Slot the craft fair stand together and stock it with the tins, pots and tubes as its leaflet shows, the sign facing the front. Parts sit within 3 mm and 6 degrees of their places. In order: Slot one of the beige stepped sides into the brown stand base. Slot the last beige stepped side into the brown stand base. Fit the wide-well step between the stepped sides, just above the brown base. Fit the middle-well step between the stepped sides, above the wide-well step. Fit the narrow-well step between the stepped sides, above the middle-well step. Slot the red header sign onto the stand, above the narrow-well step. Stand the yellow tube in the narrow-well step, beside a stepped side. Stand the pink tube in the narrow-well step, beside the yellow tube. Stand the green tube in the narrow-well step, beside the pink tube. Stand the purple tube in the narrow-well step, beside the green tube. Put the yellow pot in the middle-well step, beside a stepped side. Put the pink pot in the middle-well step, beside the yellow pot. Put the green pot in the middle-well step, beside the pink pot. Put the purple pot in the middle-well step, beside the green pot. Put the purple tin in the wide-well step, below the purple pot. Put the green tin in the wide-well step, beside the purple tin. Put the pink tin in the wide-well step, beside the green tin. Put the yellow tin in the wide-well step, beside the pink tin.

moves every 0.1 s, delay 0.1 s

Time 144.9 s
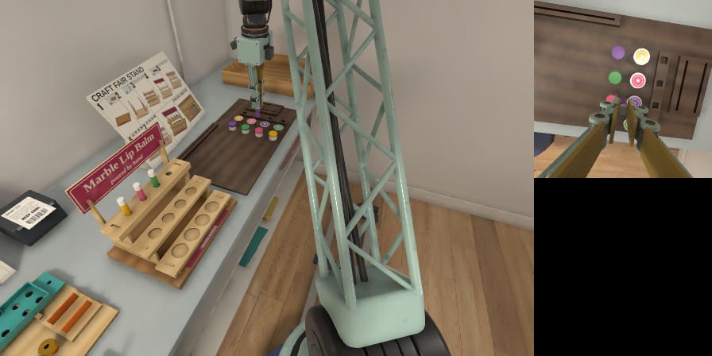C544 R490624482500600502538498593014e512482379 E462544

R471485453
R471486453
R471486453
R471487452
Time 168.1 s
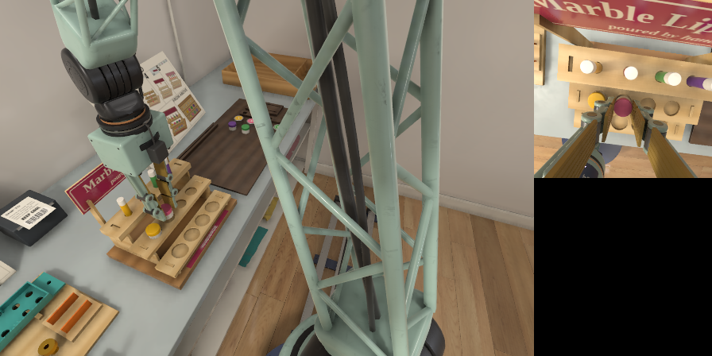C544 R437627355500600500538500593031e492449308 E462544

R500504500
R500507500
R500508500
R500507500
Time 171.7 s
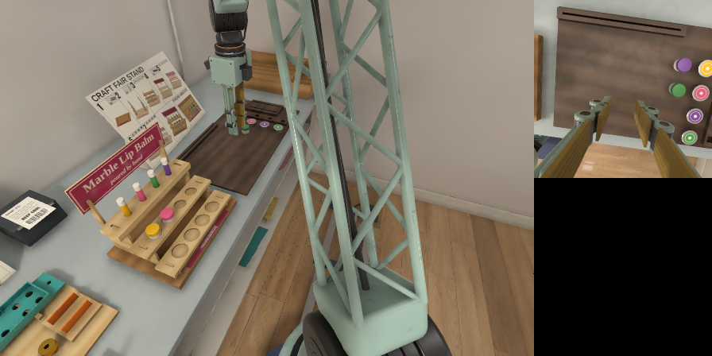C544 R475628452500600498538502593046e504471363 E462544

R508515557
R507517554
R504519549
R502520538
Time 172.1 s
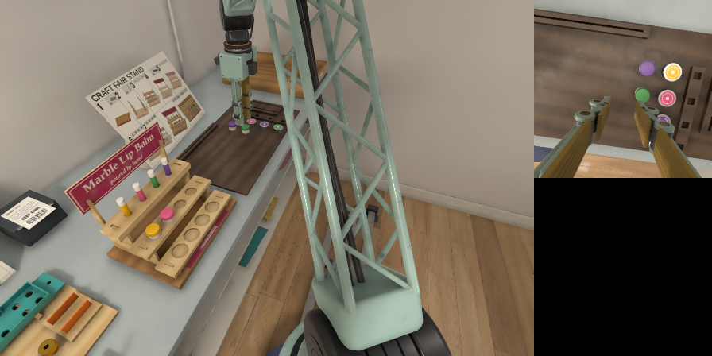C544 R478634475500600498538502593046e505484379 E462544

R501518524
R501512511
R500505504
hold
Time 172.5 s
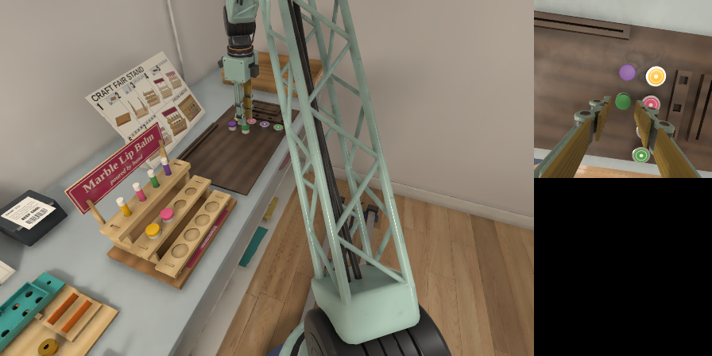C544 R479640484500600499538501593046e504493388 E462544

hold
hold
R500505500
R500510499
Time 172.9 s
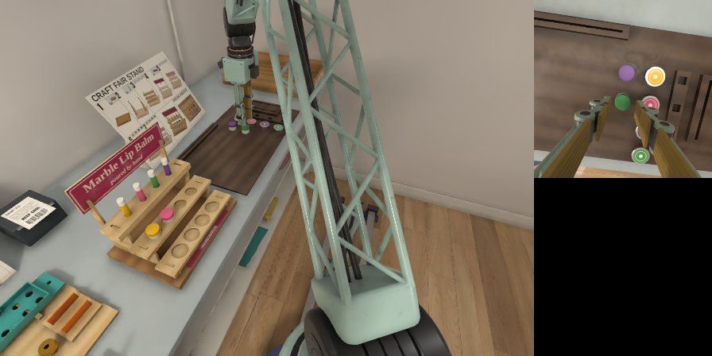C544 R479640484500600500538500593046e504492387 E462544

R499517500
R499520500
R500518500
R500512499
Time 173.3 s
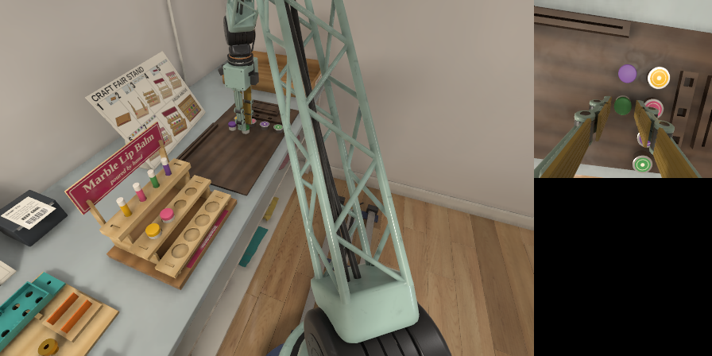C544 R478647483500600500538500593046e503495389 E462544

R500504500
hold
hold
R500500500500500500460
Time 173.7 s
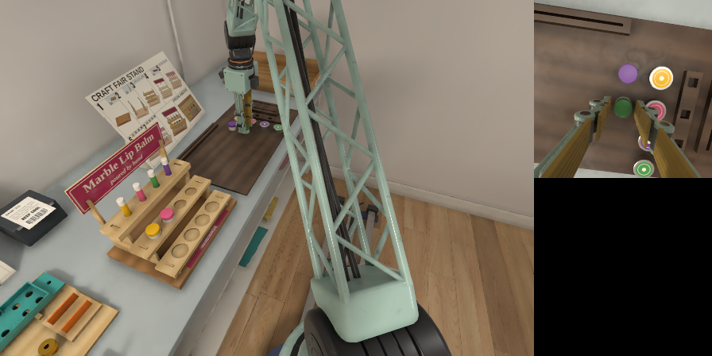C544 R478649483500600500538500593046e503496391 E462544

R500501500500500500460
R500500500500500500460
R500500500500500500460
R500500500500500500490
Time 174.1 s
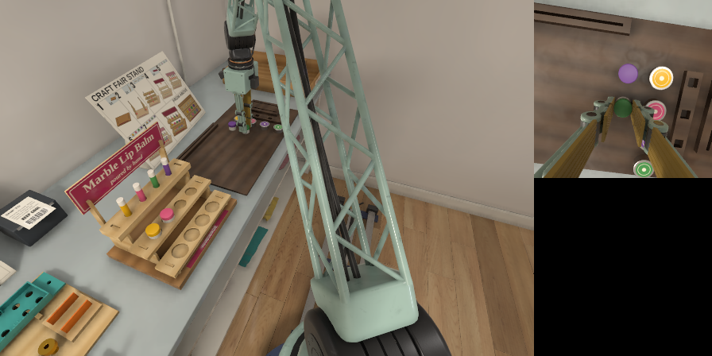C544 R478649483500600500538500593032e503496391 E462544

R500500500500500500490
R500500500500500500490
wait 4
R500493500
R500487497
